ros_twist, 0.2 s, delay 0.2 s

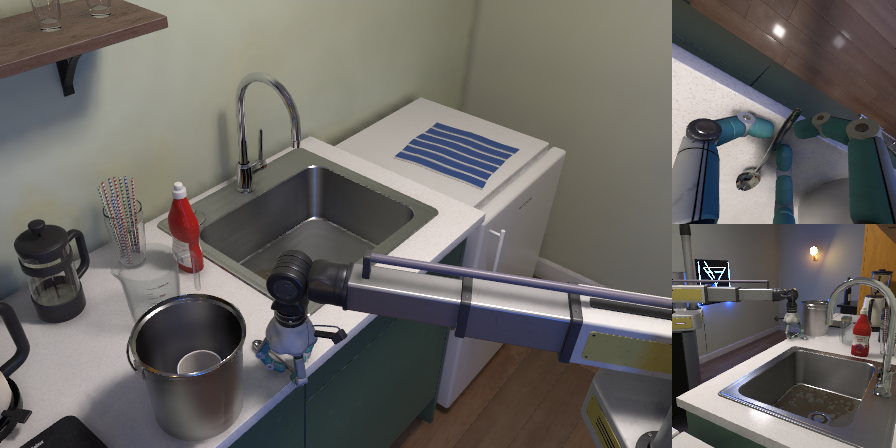R 276 718 1, 1 1 -100, -73 69 0, 23, tips 0 -20 133, 17 10 133, -17 10 132. Camera -567 734 973, 80 -9 -59, -9 -100 3

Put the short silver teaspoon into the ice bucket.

twist: {linear: {x: 0.000, y: 0.000, z: 0.000}, angular: {x: 0.00, y: 0.00, z: 0.00}}
gripper: {position: 0.014}
thumb: {thumb_x: 0.000, thumb_y: 0.008, thumb_z: 0.000}
index: {index_x: -0.008, index_y: -0.003, index_z: 0.000}
middle: {middle_x: 0.008, middle_y: -0.003, middle_z: 0.000}
